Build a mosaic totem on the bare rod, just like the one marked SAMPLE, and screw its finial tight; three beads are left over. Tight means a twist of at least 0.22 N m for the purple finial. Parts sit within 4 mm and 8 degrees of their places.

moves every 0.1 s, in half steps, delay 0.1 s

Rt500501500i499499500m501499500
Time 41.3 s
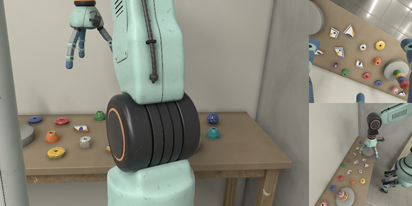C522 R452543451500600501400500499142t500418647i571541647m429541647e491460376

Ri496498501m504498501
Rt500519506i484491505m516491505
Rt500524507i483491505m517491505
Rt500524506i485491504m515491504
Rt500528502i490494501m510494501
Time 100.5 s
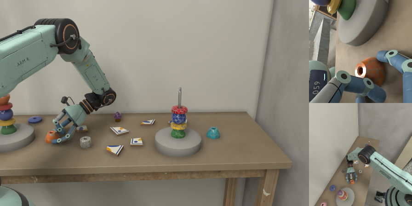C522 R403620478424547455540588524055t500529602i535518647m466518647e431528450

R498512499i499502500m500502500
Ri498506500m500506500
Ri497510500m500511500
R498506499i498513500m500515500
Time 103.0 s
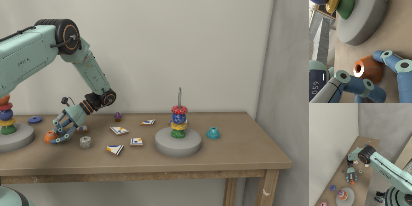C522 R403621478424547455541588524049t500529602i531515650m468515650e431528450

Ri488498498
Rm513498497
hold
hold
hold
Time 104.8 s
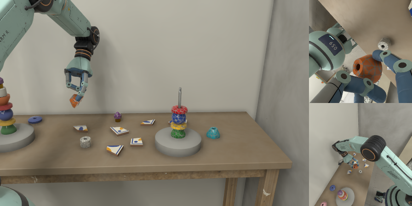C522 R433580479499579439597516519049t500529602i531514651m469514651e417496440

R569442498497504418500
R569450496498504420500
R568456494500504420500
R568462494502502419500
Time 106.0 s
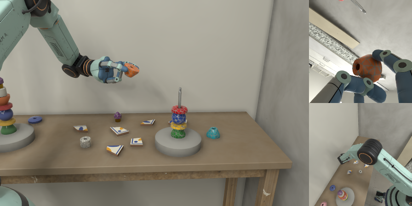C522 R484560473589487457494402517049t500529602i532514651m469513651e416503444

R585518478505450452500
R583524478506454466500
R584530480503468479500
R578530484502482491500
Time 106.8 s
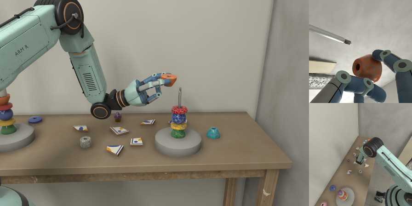C522 R513567467591461487461408504049t500529602i532514651m469513651e437513443

hold
hold
R511500510496498499500
R521502518494498499500
R523504519494500499500
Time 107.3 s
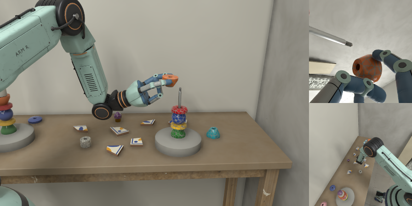C522 R514567469591461488461408505049t500529602i532514651m469513651e438514443

R518502516
R511500510498500500500
R503498503498498500500
hold
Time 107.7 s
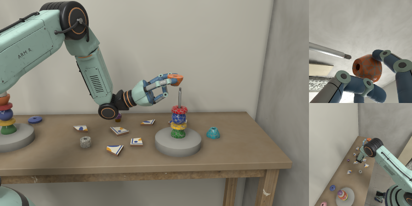C522 R518567472591461489461408508049t500529602i532514651m469513651e440516443

R500500500
R502500500
R510500500
R520502499500502500500
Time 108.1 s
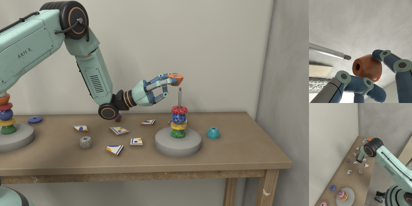C522 R518567472591460490461408508049t500529602i532514651m469513651e440516443

R524506498
R520510497
R510514498
R502518500
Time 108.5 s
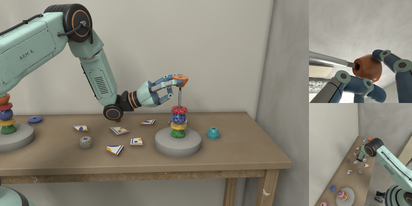C522 R523569471591460489461408508049t500529602i532514651m469513651e443519443

R500520500500500502500
R498520500
R496518501500500508500
R496514501502500516500
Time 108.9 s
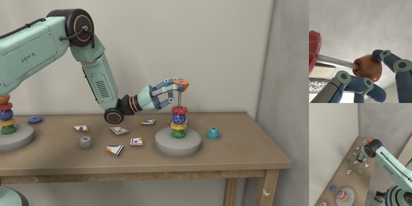C522 R523574471592462489463408508049t500529602i532514651m469513651e442521444

R494508501504500526500
R494506499504500534500
R494504499505500538500
R494506501505502540500
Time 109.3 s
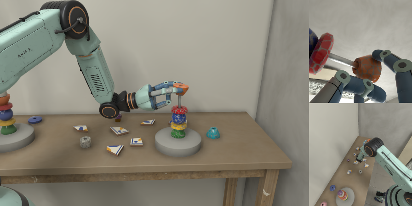C522 R522576471598482488483402506049t500529602i531514651m469514651e438510441

R494508501503502540500
R494512499503500540500
R496520501504500536500
R496528501505500530500i490498498m510498498
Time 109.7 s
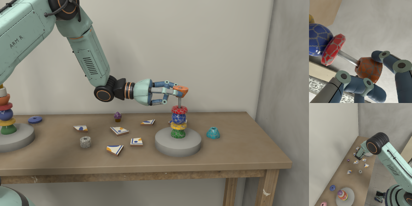C522 R520579472599512488512401502045t500529602i529513650m472513650e435500437

R498534500503500520500i489497498m511497497
R500536500500500510500i490497498m511497497
R500530500501500504500i490497498m511497497
R498518500m512497497
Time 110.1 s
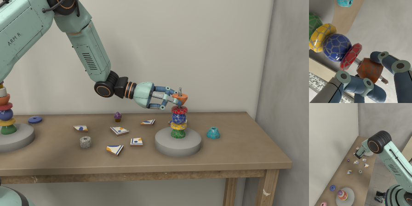C522 R520587472596524488524403501042t500529602i527512650m473511650e436501437

Ri489497498
R500502500
hold
hold
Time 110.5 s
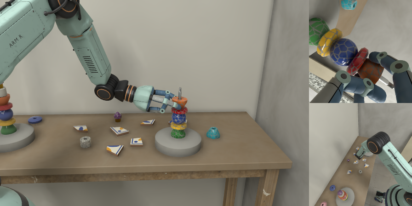C522 R520589472596524489524403501040t500529602i525511651m475510649e436502437

Ri512507501m489507501
hold
Ri512507501m488507501
Ri510506499m490506499
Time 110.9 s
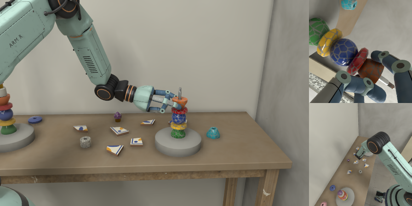C522 R520589472596524489524403501052t500529602i534516652m467515650e436502437

Ri506505497m493506498
Ri505506497m495506497
Ri504505497m496505498
Ri502503497
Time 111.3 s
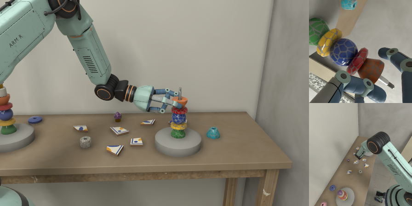C522 R520589472596524489524403501065t500529602i541522649m460521648e436502437

Rm499502499
Ri500501499
hold
hold
R472488504
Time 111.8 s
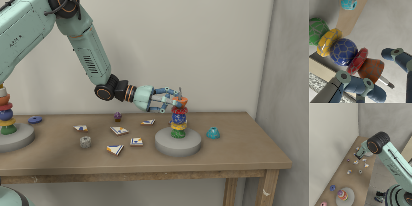C522 R520589472596524489524403501068t500529602i542524647m458524647e436502437

R440476508500502502500
R410482509506508507500
R389496508510514514500
R376516505513522522500
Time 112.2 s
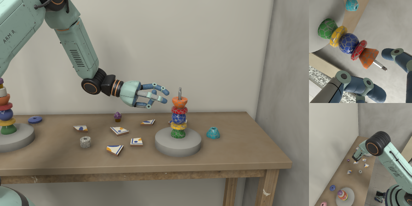C522 R501586473594530485530405495068t500529602i542524647m458524647e425496437

R369534502517528529500
R363542502518530533500
R360544500517532535500
R361544496517534535500
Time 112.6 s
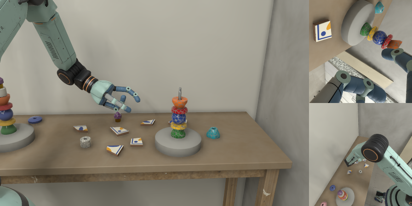C522 R471595473580553472547415475068t500529602i542524647m458524647e413493439

R363544493515536536500
R371548492513534536500
R389550491507530531500
R422544494506522523500
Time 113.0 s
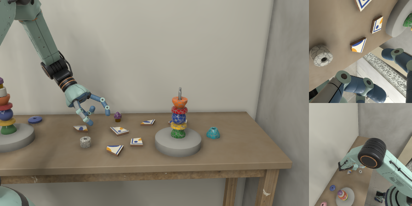C522 R442606471557572461558431456068t500529602i542524647m458524647e405494440

R456538496503514514500
R481524496502506508500
hold
hold
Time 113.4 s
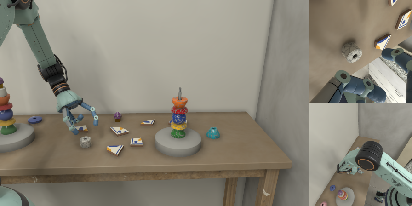C522 R436611470550577460559436451068t500529602i542524647m458524647e404496441

hold
R500520502
R499538502
R499548502
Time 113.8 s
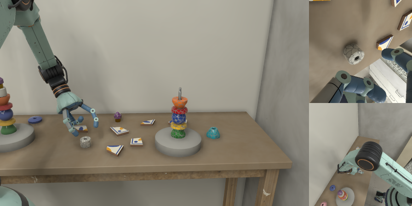C522 R436615470550577459559436452068t500529602i542524647m458524647e404499443

R499546502500502500500
R498536500
R498524500
R500512500
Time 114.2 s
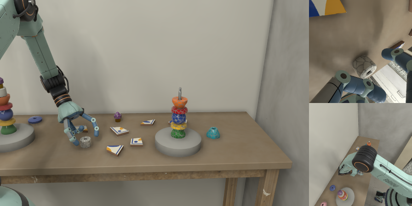C522 R436623471549577459559436451068t500529602i542524647m458524647e404505446

R500504500
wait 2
Ri490494500m509495500
Ri495497502m505497502
Ri495497502m505497502
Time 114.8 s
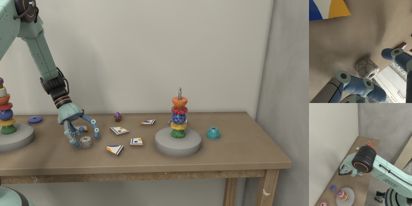C522 R436624471549577459559436451063t500529602i539522647m461522647e404505446

Ri495497502m505497502
Ri494497502m506497502
Ri493496501m507496501
Ri492496501m508496501
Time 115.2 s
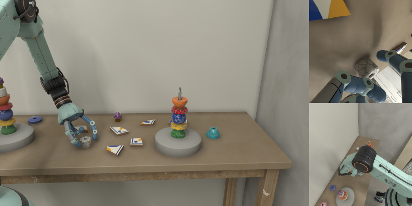C522 R436624471549577459559436451054t500529602i533519650m467519650e404505446

Ri491495500m509495500
Ri491495499m509495499
Ri490494498m510494498
Ri490494498m510494498
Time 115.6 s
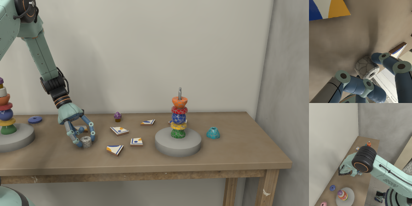C522 R436624471549577459559436451042t500529602i525514650m475514650e404505446

Ri489495498m511494498
R500496500i490496498m510496498
R507474503
R517446504i490498497m510498497
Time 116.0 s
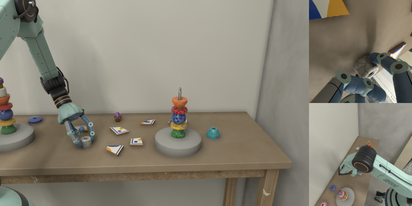C522 R436623471549577459559436451039t500529602i524511650m475511651e404504445

R542424504499498502500
R569414504499498504500
R594414507501496504500
R610416505501496504500
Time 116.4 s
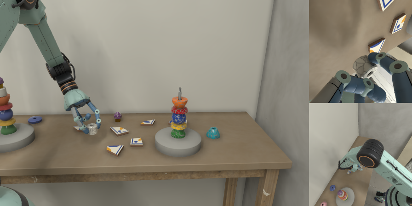C522 R447606472548578460561437452039t500529602i524510650m475511651e412492438

R618416503500496502500
R617416501500494500500
R615416500500492500500
R615414498501492498500
